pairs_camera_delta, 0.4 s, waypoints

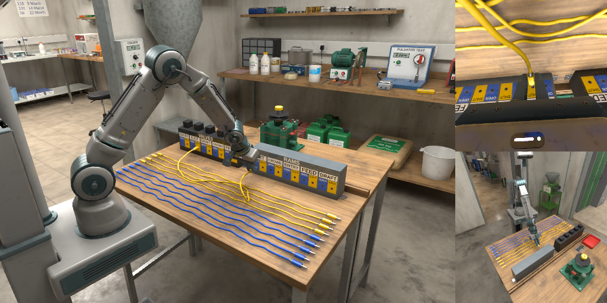R 97 70 1277, 34 63 70, -77 -24 59, 13. Base. Camera 664, -4 -91 -41

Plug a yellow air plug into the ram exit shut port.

position x=+14 y=+10 z=+28 rotation rx=+0.1 ry=-0.4 rz=-0.2 grip=-13 | base forward=+0 left=+0 turn_left=+0.0
